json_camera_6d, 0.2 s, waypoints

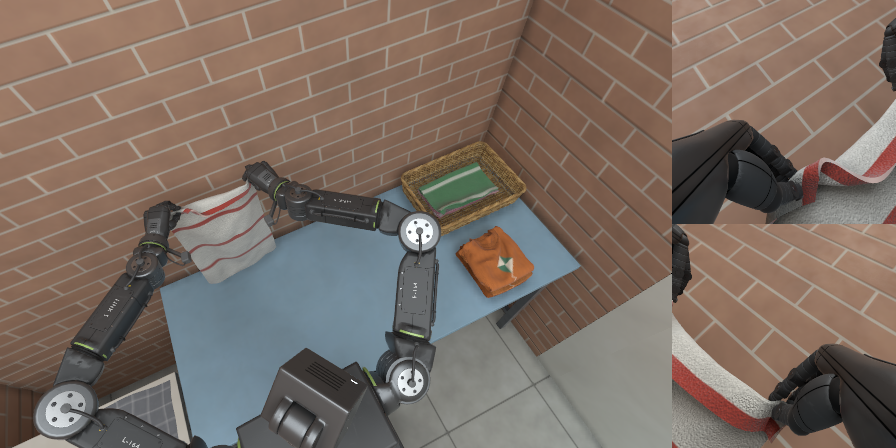R -239 -121 1050, -50 -3 87, -57 -74 -36, 0, tips 10 35 103, 18 45 106, 0 45 107, -11 39 103, -24 40 92. L -419 -34 1011, 6 -27 96, 14 95 26, 1, tips 14 -30 105, 18 -44 106, 5 -43 106, -11 -40 104, -23 -40 92. Base. Camera 1328, -7 -52 -85
{"right": {"position": [-0.239, -0.121, 1.050], "rotation": [-0.654, 0.669, -0.352, -0.568, -0.742, -0.356], "gripper": 0.000, "thumb": [0.010, 0.035, 0.103], "index": [0.018, 0.045, 0.106], "middle": [0.000, 0.045, 0.107], "ring": [-0.011, 0.039, 0.103], "little": [-0.024, 0.040, 0.092]}, "left": {"position": [-0.419, -0.034, 1.011], "rotation": [0.989, -0.116, -0.092, 0.137, 0.955, 0.265], "gripper": 0.001, "thumb": [0.014, -0.030, 0.105], "index": [0.018, -0.044, 0.106], "middle": [0.005, -0.043, 0.106], "ring": [-0.011, -0.040, 0.104], "little": [-0.023, -0.040, 0.092]}, "base": [0.000, 0.000, 0.000]}

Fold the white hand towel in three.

{"right": {"position": [-0.238, -0.121, 1.050], "rotation": [-0.654, 0.669, -0.352, -0.568, -0.742, -0.356], "gripper": 0.000, "thumb": [0.016, 0.058, 0.092], "index": [0.016, 0.028, 0.099], "middle": [0.004, 0.034, 0.102], "ring": [-0.010, 0.039, 0.102], "little": [-0.023, 0.040, 0.092]}, "left": {"position": [-0.419, -0.034, 1.010], "rotation": [0.989, -0.116, -0.091, 0.136, 0.955, 0.265], "gripper": 0.000, "thumb": [0.016, -0.059, 0.091], "index": [0.016, -0.025, 0.097], "middle": [0.004, -0.033, 0.101], "ring": [-0.010, -0.039, 0.102], "little": [-0.023, -0.041, 0.092]}, "base": [0.000, 0.000, 0.000]}
